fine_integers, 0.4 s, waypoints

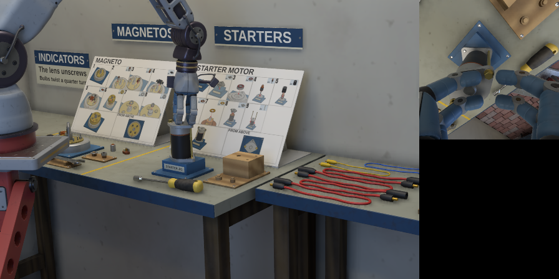R 604 -345 150, -3 9 -100, -95 -30 0, 16, tips 18 -16 130, 18 16 131, -18 15 130, -18 -16 130. Base. Camera -1269 -725 573, 96 16 -24, 15 -99 -4
60426,-34512,14959,-24839,18199,1199,1643,1805,-1633,13032,1842,1610,13057,-1842,1544,13008,-1842,-1586,13041,0,0,0

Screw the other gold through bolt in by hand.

59229,-35659,14962,-30726,5502,1601,1616,1805,-1707,13028,1842,1587,13032,-1842,1513,12952,-1842,-1612,13055,-7,-7,2
